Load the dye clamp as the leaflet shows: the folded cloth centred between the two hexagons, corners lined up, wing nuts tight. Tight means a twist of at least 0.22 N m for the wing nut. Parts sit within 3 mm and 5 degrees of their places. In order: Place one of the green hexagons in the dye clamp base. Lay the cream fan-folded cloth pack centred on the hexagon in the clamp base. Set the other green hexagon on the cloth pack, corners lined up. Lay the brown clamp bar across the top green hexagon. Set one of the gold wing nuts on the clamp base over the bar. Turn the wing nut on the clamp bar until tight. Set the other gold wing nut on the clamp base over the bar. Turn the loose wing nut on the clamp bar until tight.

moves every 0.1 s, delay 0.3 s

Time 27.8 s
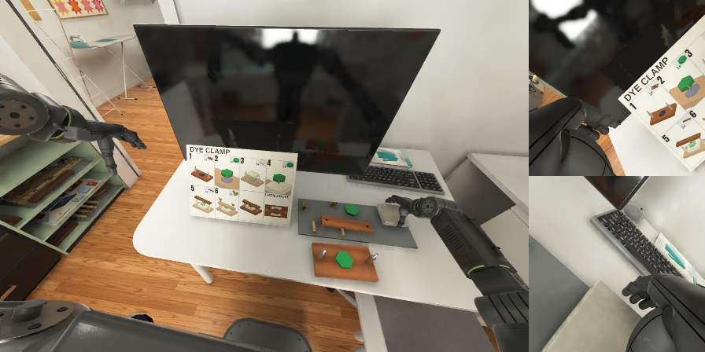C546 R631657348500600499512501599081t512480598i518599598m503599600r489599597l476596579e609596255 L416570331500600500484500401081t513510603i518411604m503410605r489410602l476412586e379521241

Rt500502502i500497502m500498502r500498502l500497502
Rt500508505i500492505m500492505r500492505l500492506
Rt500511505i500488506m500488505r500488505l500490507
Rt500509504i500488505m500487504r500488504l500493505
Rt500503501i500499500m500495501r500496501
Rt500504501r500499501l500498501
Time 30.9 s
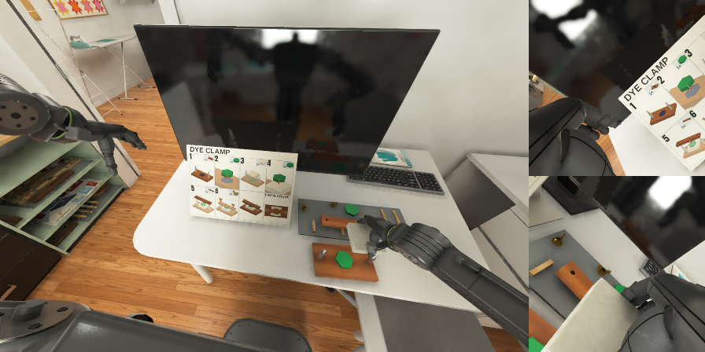C546 R577633309501600501508499600081t512488603i518591603m504589605r489589602l477584588e621589226 L416570332500600500484500401081t513510603i518411604m503410605r489410602l476412586e379521241

R496526496
hold
hold
hold
R500500499t501516504m500494501r500497501
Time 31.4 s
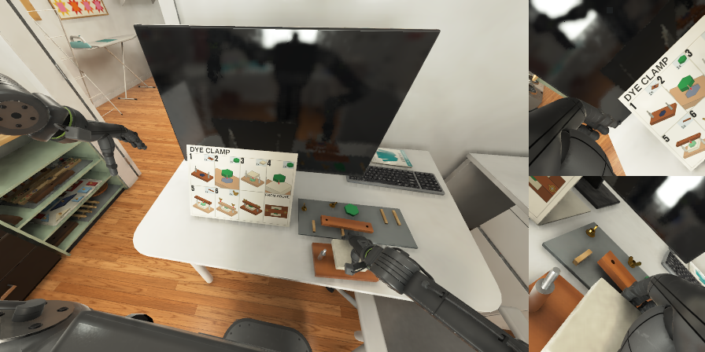C546 R568648303500600500508500600081t512488603i518591603m504589605r489589602l477584588e616598222 L416570332500600500484500401081t513510603i518411604m503410605r489410602l476412586e379521241

hold
R500500499
R500502499
R501505499501499500500
R501508499
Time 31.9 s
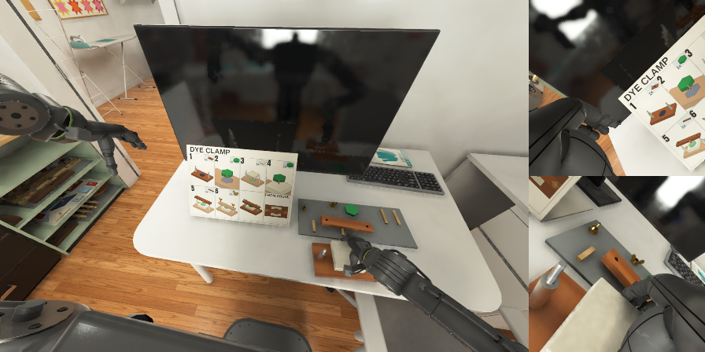C546 R568649303500600500508500600081t513488603i518591603m503589605r489589602l477584588e615598222 L416570332500600500484500401081t513510603i518411604m503410605r489410602l476412586e379521241

R501509499t498516503i499491502
R500509499
R500508499
R500507499
R500505499
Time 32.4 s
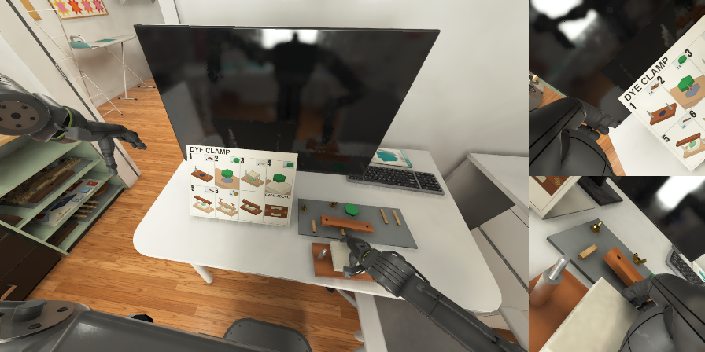C546 R568651303500600500507500600081t513488603i518590603m503589605r489589602l477584588e615599222 L416570332500600500484500401081t513510603i518411604m503410605r489410602l476412586e379521241

hold
hold
hold
Rt500507502i500496501m500497500r500499500
Rt501500500i500500501m500500501r500499500
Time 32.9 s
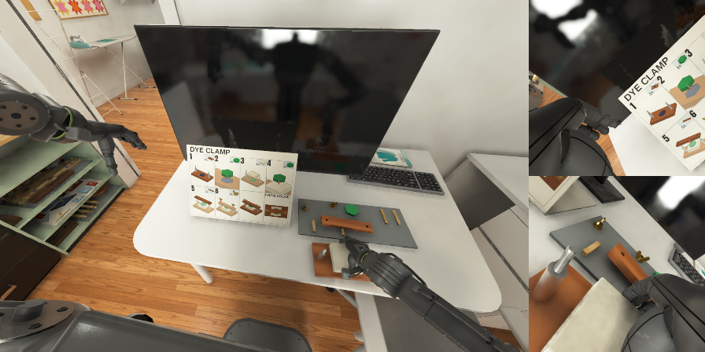C546 R568654303500600500507500600081t512489603i517590603m503589605r489589602l477584588e614600221 L416570332500600500484500401081t513510603i518411604m503410605r489410602l476412586e379521242

Rt500499500i500501500m500501500r500501500l500501499
R501501500500500500500t500499500i500501499m500502499r500502500l500502499
Rt500499500i500499499m500502498r500503499l500503498
R501502499t500499500i500501498m500503498r500503498l500503498
Rt500496497i500508494m500505497r500505497l500506496
Rt500496497i500510492m500504498l500506496
Rt500499498i501510491
